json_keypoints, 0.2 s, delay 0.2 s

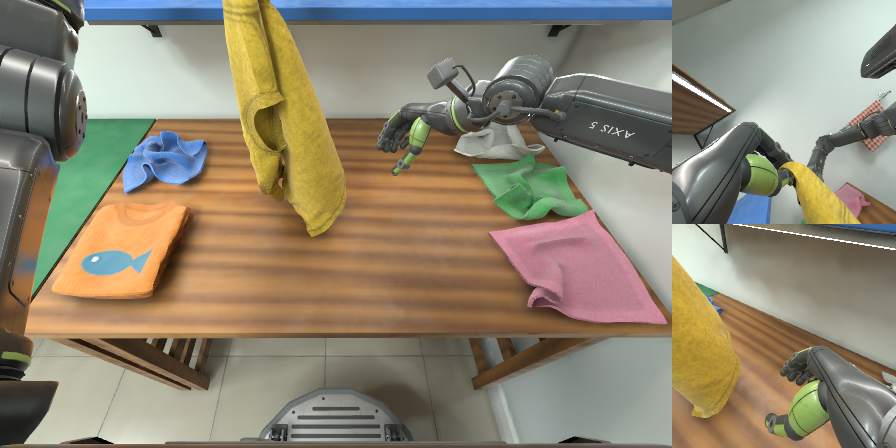R 536 -104 142, -11 46 -88, 97 23 1, 55, tips 15 12 124, 21 82 125, 4 82 125, -12 82 121, -28 84 109. L 497 86 468, -28 -71 -65, 23 60 -76, 0, tips 15 -39 125, 22 -52 126, 6 -48 125, -12 -47 122, -28 -87 110. Base. Head 0 52. Camera 99 -1 489, 62 0 -78, 0 -100 0
{"right": {"points": [548.6, -159.5, 248.1, 499.2, -113.0, 142.1, 572.5, -95.4, 142.5], "thumb": [15.0, 11.7, 124.3], "index": [20.9, 82.0, 125.1], "middle": [3.9, 82.3, 125.4], "ring": [-12.3, 82.4, 121.5], "little": [-27.6, 84.0, 109.5]}, "left": {"points": [530.8, 171.4, 546.0, 499.7, 92.2, 460.8, 495.0, 80.1, 476.1], "thumb": [15.4, -39.3, 124.6], "index": [21.6, -52.2, 126.2], "middle": [5.6, -48.0, 124.9], "ring": [-12.3, -46.8, 121.9], "little": [-28.0, -86.6, 110.0]}, "base": [0.0, 0.0, 0.000], "head": [-0.001, 0.899]}

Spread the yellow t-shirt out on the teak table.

{"right": {"points": [547.2, -156.8, 259.1, 501.3, -119.2, 148.1, 575.7, -103.6, 148.6], "thumb": [14.9, 11.7, 124.2], "index": [21.0, 82.1, 125.6], "middle": [4.0, 82.6, 125.1], "ring": [-12.3, 82.5, 121.4], "little": [-27.9, 83.2, 109.8]}, "left": {"points": [508.8, 203.7, 498.4, 481.0, 124.7, 411.9, 476.7, 112.3, 426.9], "thumb": [21.0, -80.5, 99.8], "index": [18.2, -24.6, 112.0], "middle": [5.6, -37.3, 118.5], "ring": [-12.4, -47.0, 122.0], "little": [-27.9, -88.5, 109.0]}, "base": [0.0, 0.1, 0.000], "head": [0.001, 0.899]}
